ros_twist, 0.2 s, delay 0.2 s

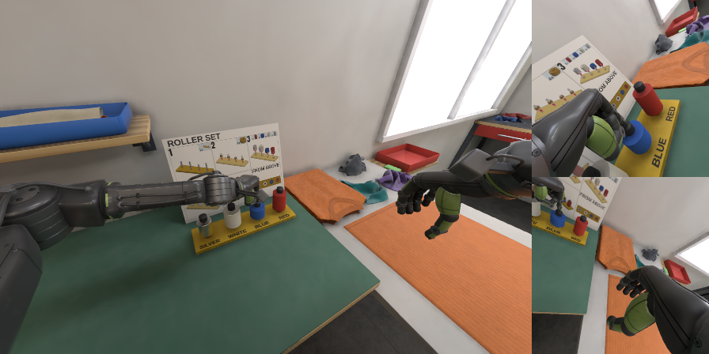R 377 -300 231, -1 0 -100, 100 9 -1, 49, tips 14 15 124, 21 79 125, 4 79 125, -13 80 122, -28 81 110. L 603 34 102, 31 -18 -94, -90 28 -35, 0, tips 21 -44 80, 17 -49 125, 6 -44 75, -10 -41 66, -23 -38 60. Base. Head 0 32. Camera 109 0 494, 85 0 -52, 0 -100 0

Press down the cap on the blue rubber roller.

right_twist: {linear: {x: 0.002, y: 0.000, z: -0.001}, angular: {x: 0.00, y: 0.00, z: 0.00}}
right_gripper: {position: 0.050}
right_thumb: {thumb_x: 0.000, thumb_y: 0.000, thumb_z: 0.000}
right_index: {index_x: 0.000, index_y: 0.000, index_z: 0.000}
right_middle: {middle_x: 0.000, middle_y: 0.000, middle_z: 0.000}
right_ring: {ring_x: 0.000, ring_y: 0.000, ring_z: 0.000}
right_little: {little_x: 0.000, little_y: 0.000, little_z: 0.000}
left_twist: {linear: {x: -0.001, y: 0.008, z: 0.066}, angular: {x: 0.00, y: 0.00, z: 0.00}}
left_gripper: {position: 0.000}
left_thumb: {thumb_x: 0.000, thumb_y: 0.000, thumb_z: 0.000}
left_index: {index_x: 0.000, index_y: 0.000, index_z: 0.000}
left_middle: {middle_x: 0.000, middle_y: 0.000, middle_z: 0.000}
left_ring: {ring_x: 0.000, ring_y: 0.000, ring_z: 0.000}
left_little: {little_x: 0.000, little_y: 0.000, little_z: 0.000}
cmd_vel: {linear: {x: 0.000, y: 0.000}, angular: {z: 0.00}}
head: {pan: 0.00, tilt: 0.00}
